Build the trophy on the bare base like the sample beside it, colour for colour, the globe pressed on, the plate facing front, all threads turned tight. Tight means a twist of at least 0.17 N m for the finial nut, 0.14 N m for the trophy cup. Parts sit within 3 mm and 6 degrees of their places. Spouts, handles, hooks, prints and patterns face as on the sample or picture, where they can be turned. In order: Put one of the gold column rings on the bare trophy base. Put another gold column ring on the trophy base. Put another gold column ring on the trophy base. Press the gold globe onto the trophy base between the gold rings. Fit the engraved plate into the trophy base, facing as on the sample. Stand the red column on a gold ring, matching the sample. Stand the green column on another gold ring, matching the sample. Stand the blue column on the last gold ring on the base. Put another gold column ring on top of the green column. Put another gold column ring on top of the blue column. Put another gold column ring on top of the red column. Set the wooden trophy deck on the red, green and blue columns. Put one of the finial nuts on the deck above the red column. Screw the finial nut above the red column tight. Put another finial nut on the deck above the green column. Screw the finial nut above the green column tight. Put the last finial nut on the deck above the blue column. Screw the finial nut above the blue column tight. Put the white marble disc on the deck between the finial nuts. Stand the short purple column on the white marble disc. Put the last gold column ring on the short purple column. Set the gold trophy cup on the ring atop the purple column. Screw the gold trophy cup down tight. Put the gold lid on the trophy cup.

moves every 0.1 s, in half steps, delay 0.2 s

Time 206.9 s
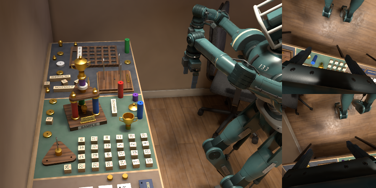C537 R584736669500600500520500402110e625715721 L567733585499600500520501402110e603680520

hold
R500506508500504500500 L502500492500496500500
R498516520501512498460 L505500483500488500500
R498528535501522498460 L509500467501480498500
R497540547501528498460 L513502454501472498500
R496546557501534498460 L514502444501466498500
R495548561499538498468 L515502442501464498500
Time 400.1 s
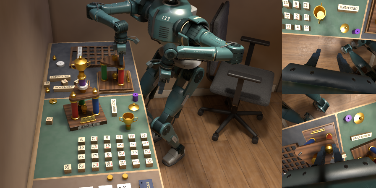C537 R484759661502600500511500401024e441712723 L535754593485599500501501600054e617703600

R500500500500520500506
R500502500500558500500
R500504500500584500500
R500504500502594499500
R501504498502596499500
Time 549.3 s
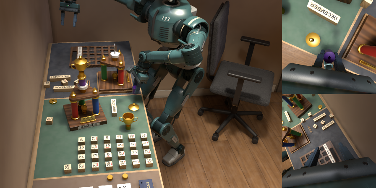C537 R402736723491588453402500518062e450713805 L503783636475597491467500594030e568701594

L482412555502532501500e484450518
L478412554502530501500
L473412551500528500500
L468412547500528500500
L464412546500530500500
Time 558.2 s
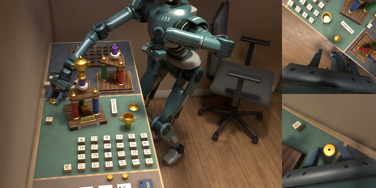C537 R391800622458571444420500560058e451739714 L524736606488599492445500583044e603694597

R500500500500500500460
R500500500500500500460
R500500500500500500460
R500500500500500500460
R500500500500500500490
R500500500500500500490
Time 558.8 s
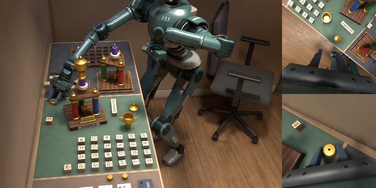C537 R391800622458571444420500560041e451739714 L524736606488599492445500583044e603694597

R500500500500500500490
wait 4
R500478500
R501454502
R511436512500494500500
R529434521500486500500
R552432538500474500500
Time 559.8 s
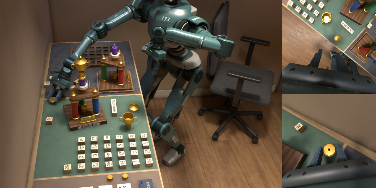C537 R391794622458571444420500560041e446735719 L524736606488599492445500583044e603694597

R571436551501466498500
R577438557499462498500e463464602
R580438556501460498500e475464595
R582436557500460500500e483468589
R583436559500460500500e489468582
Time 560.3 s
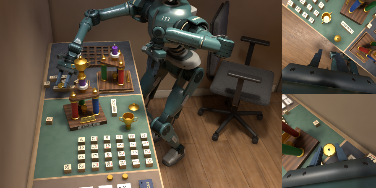C537 R407776634474571434407500537041e435725744 L524736606488599492445500583044e603694597

R581436560501460498500
R579436558501460498500
R581438558501460498500
R581436558501460498500
R582434561500460500500
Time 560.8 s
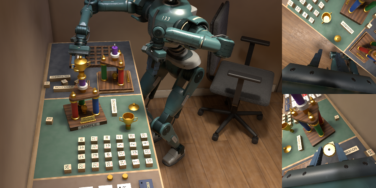C537 R428759649498571429400500502041e434718764 L524737606488599492445500583044e603694597

R582434561500460500500
R581434560501460498500
R581434560501460498500
R577436559499460498500
R571440556500462500500e508482529
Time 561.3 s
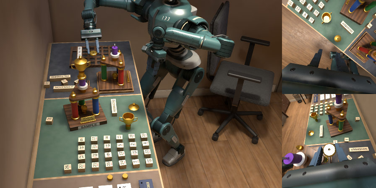C537 R450742665523571433405500468041e436714777 L524737606488599492445500583044e603694597

R561448549500468500500
R551460540501474498500
R537476529501482498500
R524492517500488500500
R512500508498492499500
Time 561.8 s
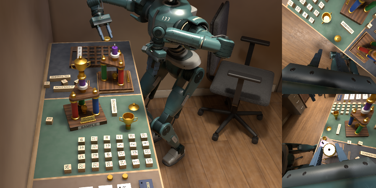C537 R466729679541571442418500442041e437711782 L524736606488599492445500583044e603694597

R505504504
hold
hold
R500500500
hold
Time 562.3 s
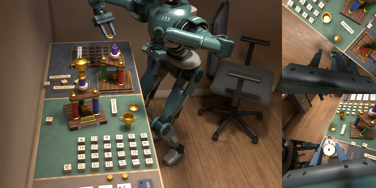C537 R469729680543570444421500439041e438712783 L524736606488599492445500583044e603694597

hold
R507502491
R513504483
R519504476
R520504474
R520504474
R517504476
R514504481
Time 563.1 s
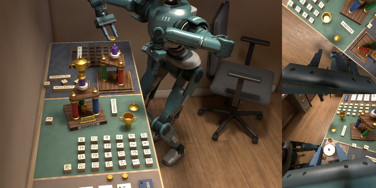C537 R473730675543570444421500439041e436711776 L524736606488599492445500583044e603694597

R508504488
R504506495
R502510499
R502512501
R499512502
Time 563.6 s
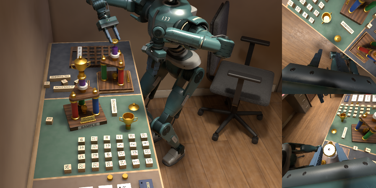C537 R475732672543570444421500439041e435712773 L524736606488599492445500583044e603694597

R498514501
R500518500
R500520500
R500518500
R500512500e501496504
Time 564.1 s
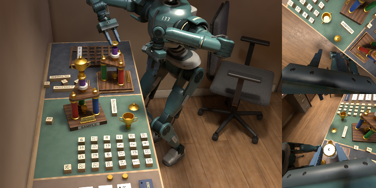C537 R475736672543570444421500439041e435713774 L524736606488599492445500583044e603694597

Re501494498
hold
hold
hold
R500504500
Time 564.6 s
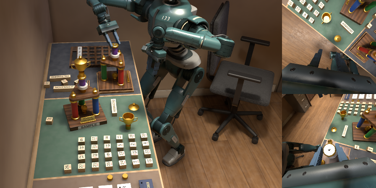C537 R475738672543570444421500439041e435713774 L524736606488599492445500583044e603693597

R500508500
R500508500
hold
hold
R500502500502500501514
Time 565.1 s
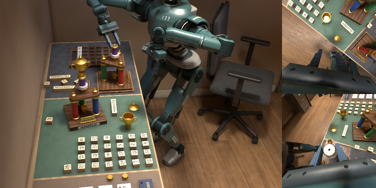C537 R475739672543570443421500439041e435714774 L524736606488599492445500583044e603693597

hold
hold
hold
R499496502 L499502498
R493484509 L491512489501504498500
